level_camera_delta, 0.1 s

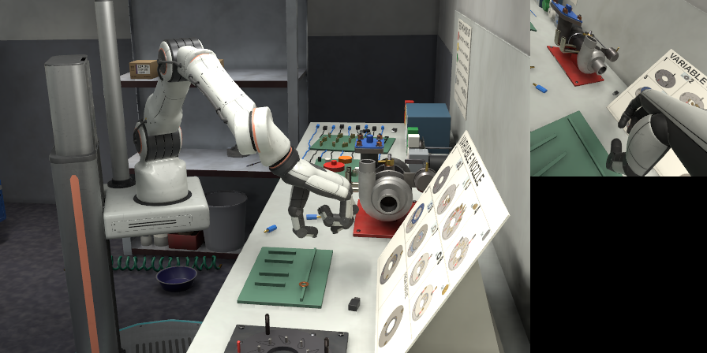R 112 534 1276, 6 100 3, 97 -6 23, 14, tips 24 42 155, 25 91 157, 9 62 105, -14 57 94, -30 55 85. Base. Camera 1450, -1 30 95, 100 3 0

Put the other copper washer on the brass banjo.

R473531454499507500499t500500500i500499500m500500500r500500500l501500500
